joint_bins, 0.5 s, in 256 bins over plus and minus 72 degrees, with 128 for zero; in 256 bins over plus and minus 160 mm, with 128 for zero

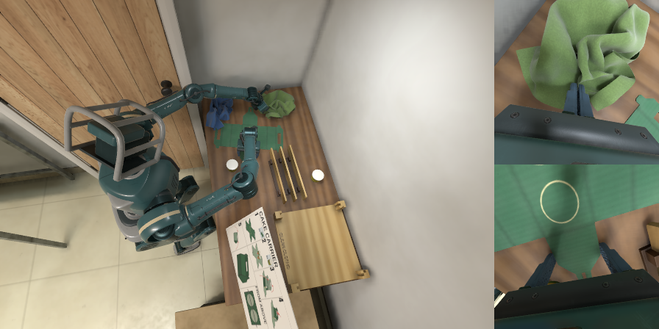R joints 98 2 -117 69 -72 69 6, 511 13 12, 0 -1 -100, 82 -57 0, 84. L joints 93 12 -134 34 -63 41 -157, 743 232 17, 51 2 -86, 4 -100 -1, 2. Torso joints 295. Base. Camera 196 -479 1179, 22 35 -91, 88 -47 4

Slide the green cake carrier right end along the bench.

128 128 128 128 129 128 128 231 131 126 118 129 139 125 126 93 127 128 128 128
